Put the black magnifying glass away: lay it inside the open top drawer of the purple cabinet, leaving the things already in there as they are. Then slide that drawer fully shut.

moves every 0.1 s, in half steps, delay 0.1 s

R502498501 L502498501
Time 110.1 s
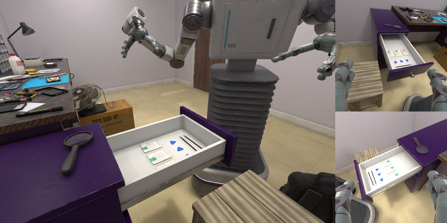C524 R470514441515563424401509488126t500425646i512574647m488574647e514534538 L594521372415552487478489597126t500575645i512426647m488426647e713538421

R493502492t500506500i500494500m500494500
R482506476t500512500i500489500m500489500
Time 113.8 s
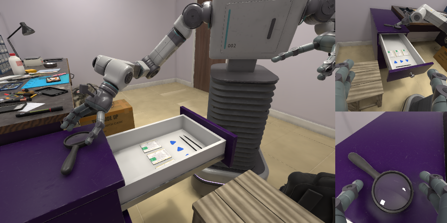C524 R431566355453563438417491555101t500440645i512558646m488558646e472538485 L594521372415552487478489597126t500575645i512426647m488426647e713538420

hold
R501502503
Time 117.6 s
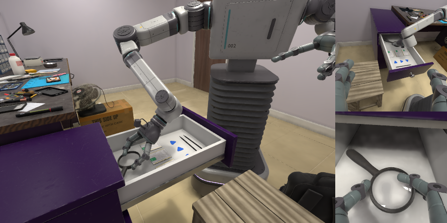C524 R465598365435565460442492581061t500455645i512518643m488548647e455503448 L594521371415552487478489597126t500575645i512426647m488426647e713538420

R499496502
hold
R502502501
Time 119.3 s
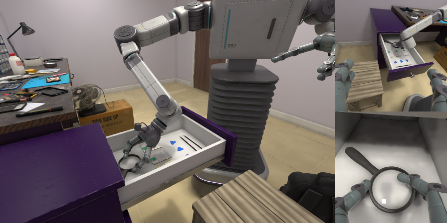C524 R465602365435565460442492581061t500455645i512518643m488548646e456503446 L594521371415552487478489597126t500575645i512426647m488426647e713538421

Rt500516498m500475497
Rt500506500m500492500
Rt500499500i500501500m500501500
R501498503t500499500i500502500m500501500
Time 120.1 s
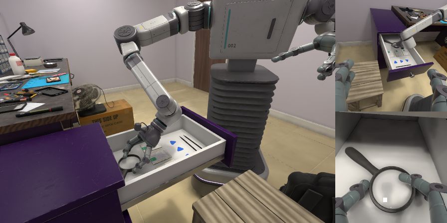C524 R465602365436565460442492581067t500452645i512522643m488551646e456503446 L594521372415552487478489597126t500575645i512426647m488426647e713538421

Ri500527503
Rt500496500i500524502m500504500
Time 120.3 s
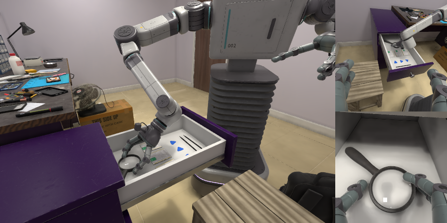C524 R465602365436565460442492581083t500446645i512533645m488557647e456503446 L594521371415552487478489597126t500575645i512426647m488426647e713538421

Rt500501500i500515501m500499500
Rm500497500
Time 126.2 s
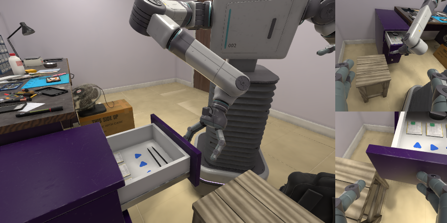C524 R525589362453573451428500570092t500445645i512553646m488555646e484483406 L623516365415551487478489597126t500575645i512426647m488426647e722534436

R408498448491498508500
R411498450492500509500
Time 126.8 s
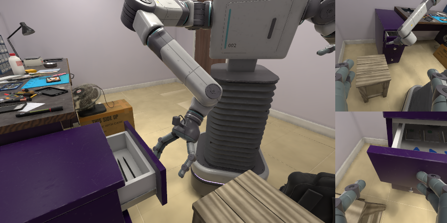C524 R498589346448566445428500569092t500445645i512553646m488555646e476480412 L623516365415551487478489597126t500575645i512426647m488426647e722534436

R429496459497500501500
R440496468
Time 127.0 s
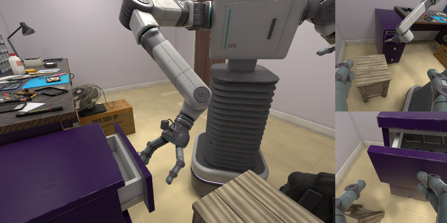C524 R490589341447565445428500569092t500445645i512554647m488555646e474479414 L623516365415552487478489597126t500575645i512426647m488426647e722534436

R458498476
R470496483e493508508
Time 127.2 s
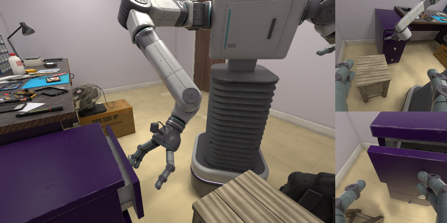C524 R483589337447564445428500570093t500445645i512555647m488555646e472479415 L623516365415552487478489597126t500575645i512426647m488426647e722534436

R483498493i500502499e494508506
Re498506503
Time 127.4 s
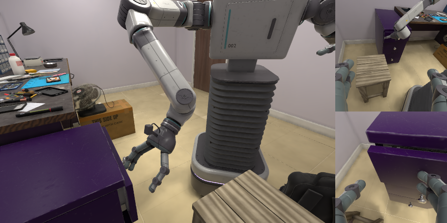C524 R480589335447564445428500570093t500445645i512555647m488555646e472480416 L623516365415552487478489597126t500575645i512426647m488426647e722534436

Ri500500499
Ri500498500
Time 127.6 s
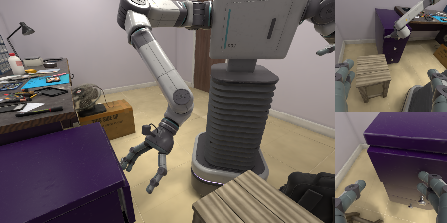C524 R479589335447564445428500570094t500445645i512556647m488555646e471480416 L623516365415552487478489597126t500575645i512426647m488426647e722534436

hold
hold
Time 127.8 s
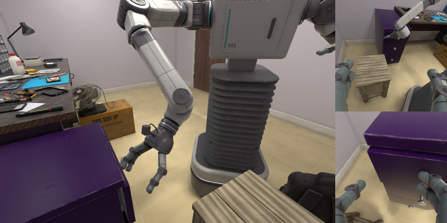C524 R479589335447564444428501569093t500445645i512555646m488555646e471480416 L623516365415552487478489597126t500575645i512426647m488426647e722534437

Ri500499500 L499496502
R503498502
hold
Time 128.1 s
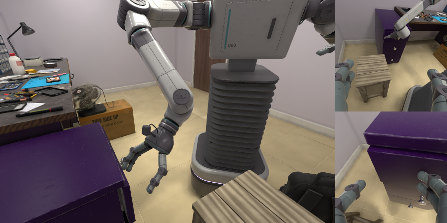C524 R479589335447564444428501569093t500445645i512555647m488555646e471480416 L623516365415552487478489597126t500575645i512426647m488426647e722534436

hold
hold
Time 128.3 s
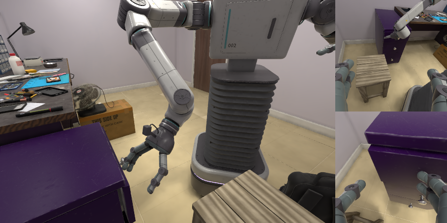C524 R480589335447564444428501569093t500445645i512554647m488555646e471480416 L623516365415552487478489597126t500575645i512426647m488426647e722534436

R497496501
R494496499
R490496497
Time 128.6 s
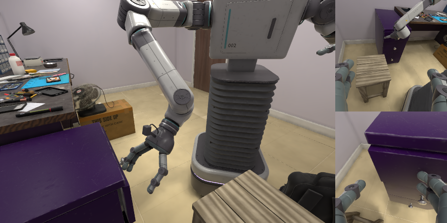C524 R479589335447564444428501569093t500445645i512554647m488555646e471480416 L623516365415552487478489597126t500575645i512426647m488426647e722534436

R490498494
R490496494
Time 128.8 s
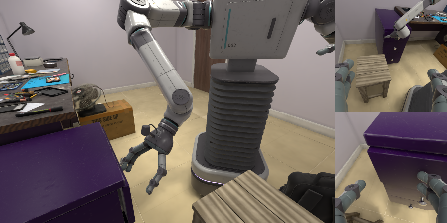C524 R479589334447564444428500569093t500445645i512554646m488555646e471480416 L623516365415552487478489597126t500575645i512426647m488426647e722534436

R490496494
R489496496
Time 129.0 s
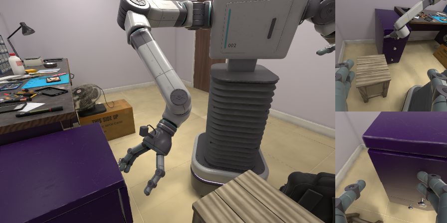C524 R478589333447564444428500569093t500445645i512554646m488555646e471480416 L623516365415552487478489597126t500575645i512426647m488426647e722534436

R489496496
R487496495
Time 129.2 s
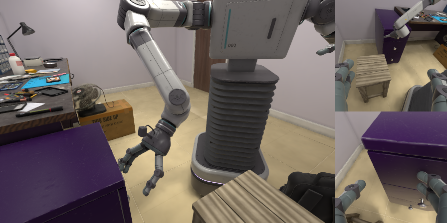C524 R477589333447564445428501570092t500445645i512554646m488555646e471480417 L623516365415552487478489597126t500575645i512426647m488426647e722534436

R499498502500500500500
hold
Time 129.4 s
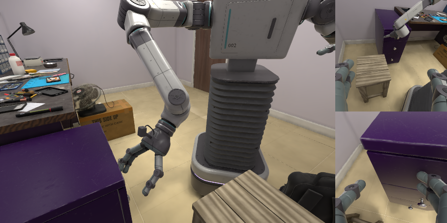C524 R477589333446564445429501570092t500445645i512553646m488555646e471481417 L623516365415551487478489597126t500575645i512426647m488426647e722534436

hold
hold
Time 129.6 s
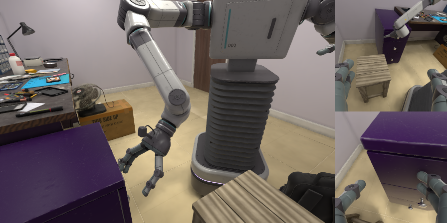C524 R477589333446564445429501570092t500445645i512554646m488555646e471481417 L623516365415552487478489597126t500575645i512426647m488426647e722534436

hold
hold
R518490513499498502500
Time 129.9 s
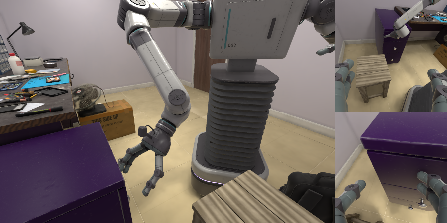C524 R477589333447564445429501570092t500445645i512554646m488555646e471481417 L623516365415552487478489597126t500575645i512426647m488426647e722534436

R540480527
R559464543500498500500
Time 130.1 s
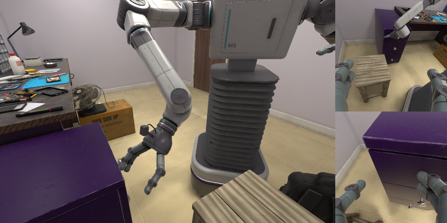C524 R479588335447564445428500569092t500445645i512554647m488555646e471480417 L623516365415552487478489597126t500575645i512426647m488426647e722534436

R567450552
R566442554
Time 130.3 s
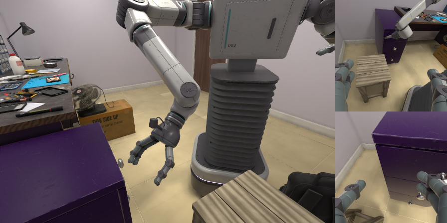C524 R486584339447564444428500569092t500445645i512554647m488555646e470478417 L623516365415552487478489597126t500575645i512426647m488426647e722534436

R561440551e502468501
R545448542e503470499
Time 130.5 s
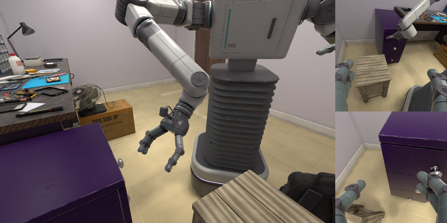C524 R493578345447564444428500569092t500445645i512554647m488555646e469475418 L623516365415552487478489597126t500575645i512426647m488426647e722534436

R531460531
R515480518
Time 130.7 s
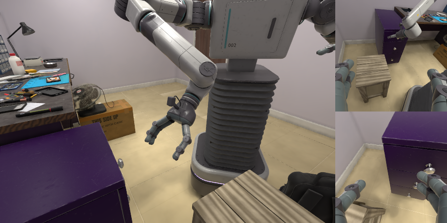C524 R497573349447564444428500569092t500445645i512554647m488555646e469471419 L623516365415551487478489597126t500575645i512426647m488426647e722534436

hold
hold
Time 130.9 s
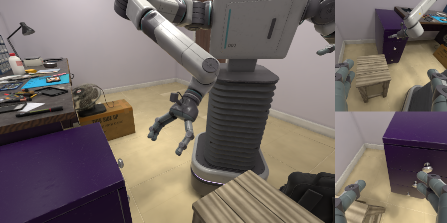C524 R498572350447564444428500569092t500445645i512554647m488555646e469470419 L623516365415551487478489597126t500575645i512426647m488426647e722534436

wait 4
R497496501
hold
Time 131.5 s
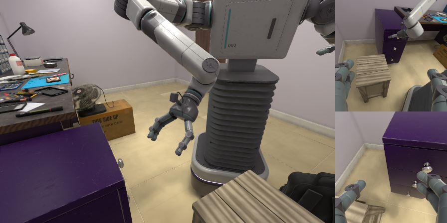C524 R498572350447564444428500569092t500445645i512554647m488555646e469470419 L623516365415552487478489597126t500575645i512426647m488426647e722534436

hold
hold
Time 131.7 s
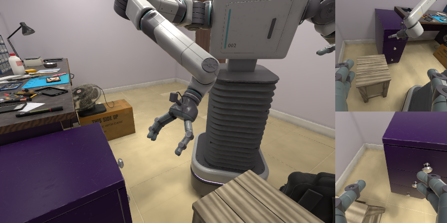C524 R498572350447564444428500569092t500445645i512554647m488555646e469470419 L623516365415552487478489597126t500575645i512426647m488426647e722534436

hold
hold
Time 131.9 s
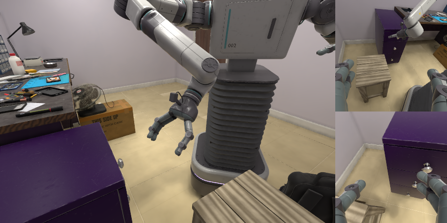C524 R498572350447564444428500569092t500445645i512554647m488555646e469470419 L623516365415552487478489597126t500575645i512426647m488426647e722534436

hold
hold
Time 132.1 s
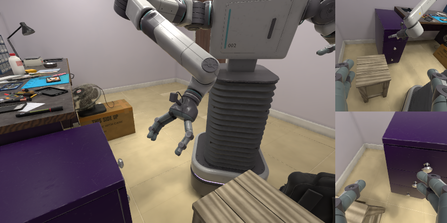C524 R498572350447564444428500569092t500445645i512554647m488555646e469470419 L623516365415552487478489597126t500575645i512426647m488426647e722534436

hold
hold
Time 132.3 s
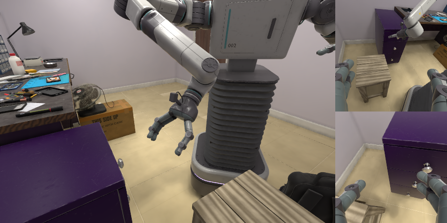C524 R498572350447564444428500569092t500445645i512554647m488555646e469470419 L623516365415552487478489597126t500575645i512426647m488426647e722534436

done
